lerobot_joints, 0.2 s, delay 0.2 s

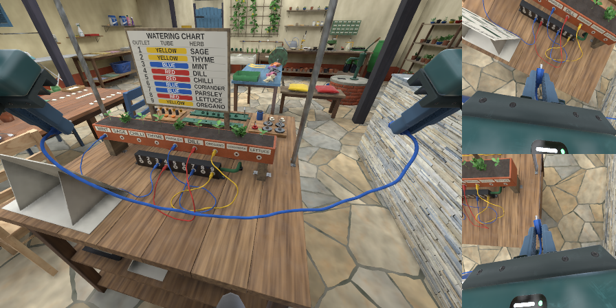R joints 135 71 -93 123 100 -97 53, 389 -292 442, 49 -1 -87, -1 -100 0, 13. L joints 125 70 -82 124 -81 100 -126, 389 288 442, 50 1 -87, 0 -100 -1, 13. Torso joints 483. Base. Head 0 35. Camera 117 0 578, 82 0 -58, 0 -100 0
{"right_j1.pos": 134.9, "right_j2.pos": 71.2, "right_j3.pos": -92.9, "right_j4.pos": 123.3, "right_j5.pos": 100.2, "right_j6.pos": -97.1, "right_j7.pos": 52.8, "right_grip.pos": 12, "left_j1.pos": 124.9, "left_j2.pos": 70.2, "left_j3.pos": -81.6, "left_j4.pos": 123.6, "left_j5.pos": -81.5, "left_j6.pos": 100.4, "left_j7.pos": -125.7, "left_grip.pos": 12, "t1.pos": 483.2, "forward.pos": 0.0, "left.pos": 0.0, "turn_left.pos": 0.0, "pan.pos": -0.1, "tilt.pos": 35.4}

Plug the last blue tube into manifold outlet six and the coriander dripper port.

{"right_j1.pos": 134.8, "right_j2.pos": 71.2, "right_j3.pos": -92.9, "right_j4.pos": 123.3, "right_j5.pos": 100.2, "right_j6.pos": -97.1, "right_j7.pos": 52.8, "right_grip.pos": 0, "left_j1.pos": 124.9, "left_j2.pos": 70.2, "left_j3.pos": -81.6, "left_j4.pos": 123.6, "left_j5.pos": -81.5, "left_j6.pos": 100.4, "left_j7.pos": -125.8, "left_grip.pos": 0, "t1.pos": 483.2, "forward.pos": 19.1, "left.pos": 44.6, "turn_left.pos": -1.9, "pan.pos": -0.2, "tilt.pos": 35.4}
